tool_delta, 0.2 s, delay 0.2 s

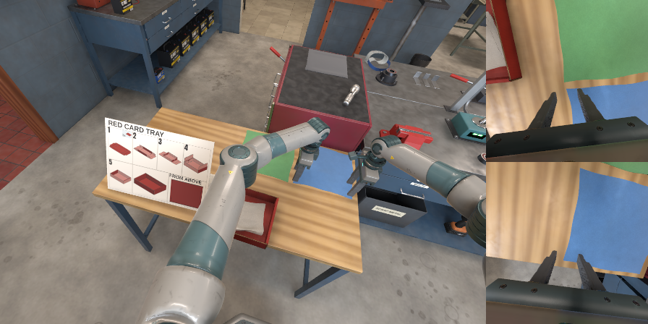R 525 776 515, 0 100 1, 25 -1 97, 52. L 299 777 577, 0 100 0, 26 0 97, 52. Base. Camera 1650, 6 78 62, 100 -8 0

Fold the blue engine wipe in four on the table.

R500500500 L500500500 B577490500
